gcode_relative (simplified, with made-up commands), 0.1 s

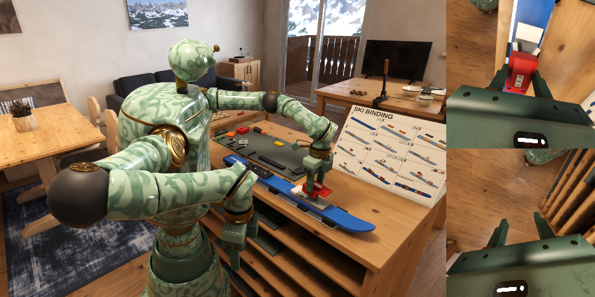R 282 -371 129, 0 0 -100, 17 98 0, 54. L 529 -20 103, -1 0 -100, 71 70 -1, 49. Base. Camera 321 -848 653, -12 89 -44, 99 11 -4

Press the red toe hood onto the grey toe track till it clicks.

T2 G91 G1 X3.1 Y-0.9 Z2.6 A-0.2 B0.0 C0.4 S39.1
